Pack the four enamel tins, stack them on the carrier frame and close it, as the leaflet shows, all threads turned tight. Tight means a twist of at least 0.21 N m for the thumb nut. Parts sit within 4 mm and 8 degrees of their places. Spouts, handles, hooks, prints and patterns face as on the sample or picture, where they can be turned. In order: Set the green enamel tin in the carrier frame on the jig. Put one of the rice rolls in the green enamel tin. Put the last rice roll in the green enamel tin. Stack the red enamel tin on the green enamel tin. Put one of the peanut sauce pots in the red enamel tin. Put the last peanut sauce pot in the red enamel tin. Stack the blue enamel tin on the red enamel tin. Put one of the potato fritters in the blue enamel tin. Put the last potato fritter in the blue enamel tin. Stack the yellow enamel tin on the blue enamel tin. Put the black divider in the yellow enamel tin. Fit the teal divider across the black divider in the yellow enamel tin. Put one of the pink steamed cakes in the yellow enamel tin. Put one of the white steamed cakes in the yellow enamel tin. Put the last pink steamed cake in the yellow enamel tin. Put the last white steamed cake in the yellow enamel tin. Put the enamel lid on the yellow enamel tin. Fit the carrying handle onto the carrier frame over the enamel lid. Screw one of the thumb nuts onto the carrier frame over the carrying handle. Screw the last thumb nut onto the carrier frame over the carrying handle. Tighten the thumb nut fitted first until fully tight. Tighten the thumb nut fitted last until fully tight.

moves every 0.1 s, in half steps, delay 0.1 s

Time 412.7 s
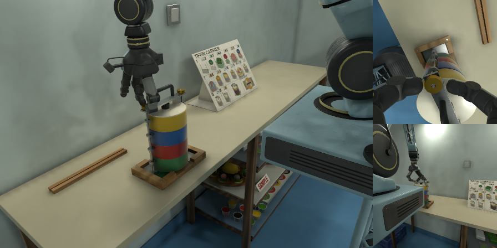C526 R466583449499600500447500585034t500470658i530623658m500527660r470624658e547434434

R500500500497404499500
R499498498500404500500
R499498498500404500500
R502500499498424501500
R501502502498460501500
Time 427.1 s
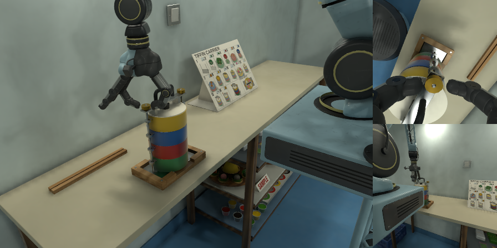C526 R466583449500600500402499518034t500470657i530623659m500527660r470624657e549434439

R502502499500466500500
R502500499499492498500
hold
hold
R499500503
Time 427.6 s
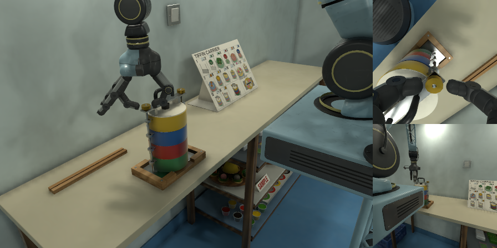C526 R466583449500600500400500494034t500470657i530623659m500527660r470624657e549435442

R499502503
hold
hold
R500500500501500502500
hold
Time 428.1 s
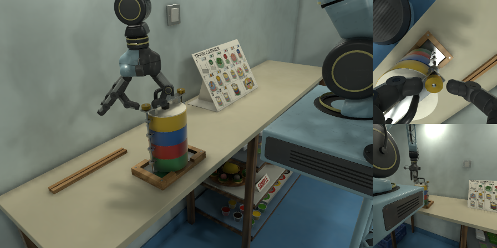C526 R466583449500600500400500494034t500470657i530623659m500527660r470624657e549435442

hold
Rt500502500i500502498m500498500
Rt500505500m500495500
hold
Rm500495500
Rt500503500m500495500
